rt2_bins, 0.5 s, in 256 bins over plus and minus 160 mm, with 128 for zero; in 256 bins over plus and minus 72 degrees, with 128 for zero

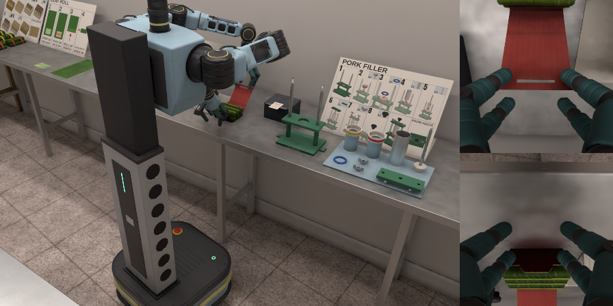R 317 32 818, 36 6 -93, -17 99 0, 49, tips 19 -33 131, 19 33 131, -19 32 131, -19 -32 131. L 545 72 889, -8 -1 -100, -17 98 0, 50, tips 19 33 131, 19 -33 131, -19 -33 131, -19 33 131. Base. Camera -738 -1045 1639, 61 57 -55, 69 -73 0

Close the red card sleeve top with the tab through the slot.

0 147 131 133 132 107 128 141 128 128 128 128 128 128 128 128 128 128 128 128 107 125 131 127 136 128 141 128 128 128 128 128 128 128 128 128 128 128 128 128 128 128
